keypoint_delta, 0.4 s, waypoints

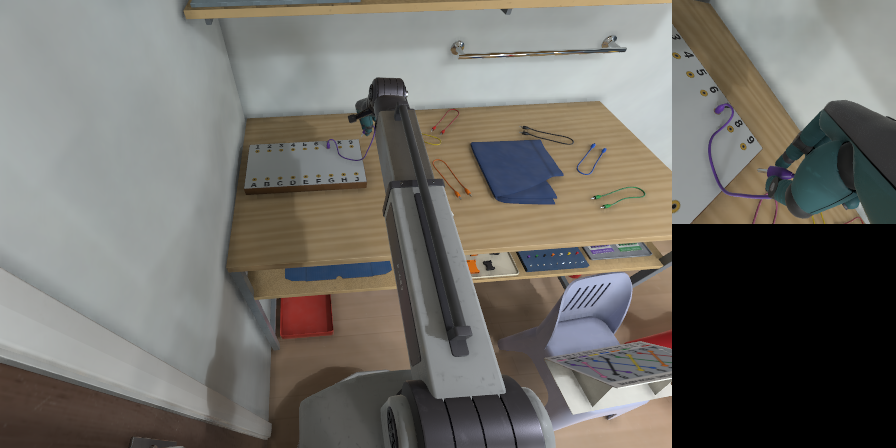R 92 600 807, 12 99 12, -33 -7 94, 0, tips 16 39 123, 16 62 122, 6 33 76, -8 30 69, -17 30 61. Base. Head -5 53. Camera 1606, 0 80 60, 100 0 0

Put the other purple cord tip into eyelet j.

R495525487555481527549483524t501508497i501495499m500500500r500500498l501500501 B500500500
